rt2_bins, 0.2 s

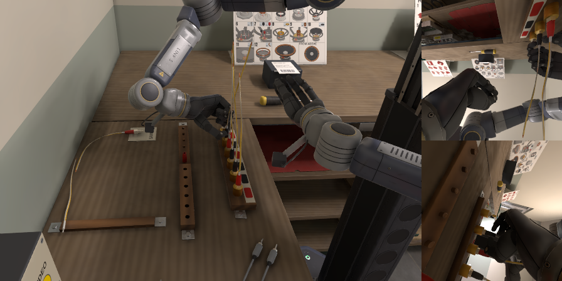R 299 -125 59, -72 47 -50, -55 -84 0, 7, tips 18 31 107, 18 62 108, 7 43 75, -10 40 66, -21 39 60. L 197 -105 196, 34 -82 46, 48 57 66, 0, tips 15 -41 123, 22 -51 126, 4 -50 125, -12 -51 122, -27 -53 109. Base. Camera 466 542 493, -14 -82 -56, -99 15 3

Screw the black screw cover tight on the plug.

0 128 128 128 128 128 128 255 127 132 127 128 124 128 128 128 128 128 128 128 128 128 128 128 128 128 128 128 128 255 128 128 128 128 128 128 128 128 128 128 128 128 128 128 128 128 128 128
